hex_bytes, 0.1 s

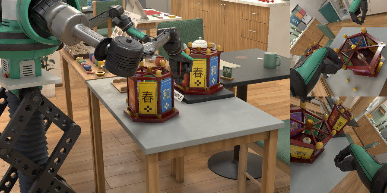R 112 446 1522, -1 100 0, 51 0 86, 0, tips 15 42 124, 24 50 125, 6 50 125, -10 41 60, -22 41 55. L -30 404 1749, 0 100 0, -99 0 16, 0, tips 15 -44 124, 24 -50 125, 6 -50 125, -10 -40 62, -21 -39 56. Base. Camera 1398, -1 32 95, 100 3 0

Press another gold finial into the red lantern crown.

800800800800800800FFF800800800800800800800800800800800800800800800803801827800800800FFF8067C57E07FB81D7EE80181B7ED800800800800800800800800800
